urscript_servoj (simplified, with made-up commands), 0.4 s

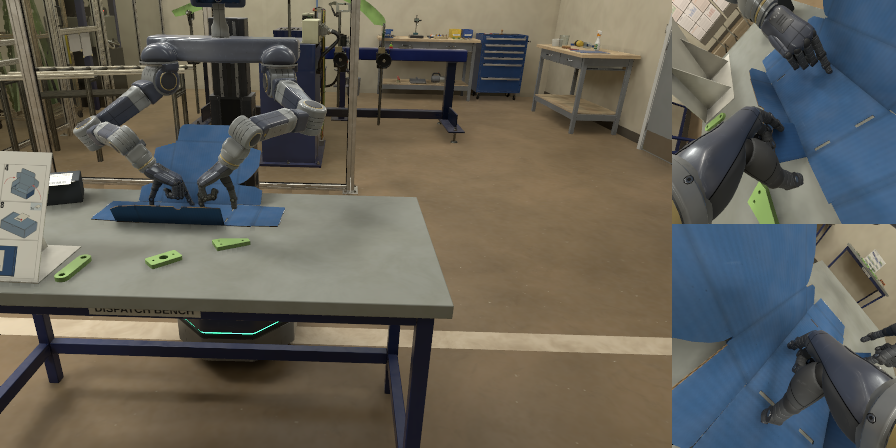R joints 42 59 -81 84 91 -79 -65, 445 -93 12, 1 -1 -100, -20 98 -1, 74, tips 15 -13 121, 15 108 123, 6 44 75, -9 41 66, -21 39 59. L joints 21 78 -77 49 102 -79 -68, 587 87 65, 0 9 -100, 3 99 9, 51, tips 15 -2 125, 16 -92 126, 6 -44 74, -10 -40 66, -22 -39 60. Torso joints 498. Base. Camera 1939 432 601, -92 -1 -40, -2 100 2
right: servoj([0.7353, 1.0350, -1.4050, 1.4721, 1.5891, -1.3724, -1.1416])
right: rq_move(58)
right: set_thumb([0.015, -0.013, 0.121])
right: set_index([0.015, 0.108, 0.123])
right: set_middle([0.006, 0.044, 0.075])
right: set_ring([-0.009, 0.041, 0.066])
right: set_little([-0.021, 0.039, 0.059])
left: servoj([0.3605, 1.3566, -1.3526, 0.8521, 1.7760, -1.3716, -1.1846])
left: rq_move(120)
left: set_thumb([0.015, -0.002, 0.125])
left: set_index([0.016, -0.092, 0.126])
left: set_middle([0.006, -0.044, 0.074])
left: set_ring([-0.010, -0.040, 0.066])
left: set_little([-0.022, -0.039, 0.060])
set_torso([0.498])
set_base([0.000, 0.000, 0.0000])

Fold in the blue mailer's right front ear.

right: servoj([0.7433, 1.0056, -1.4191, 1.4443, 1.5801, -1.3539, -1.1686])
right: rq_move(97)
right: set_thumb([0.019, -0.008, 0.123])
right: set_index([0.012, 0.110, 0.121])
right: set_little([-0.021, 0.038, 0.060])
left: servoj([0.4785, 1.3603, -1.3775, 1.0172, 1.7839, -1.3718, -1.1289])
left: set_index([0.015, -0.092, 0.125])
left: set_ring([-0.010, -0.041, 0.066])
left: set_little([-0.021, -0.039, 0.060])
set_torso([0.496])
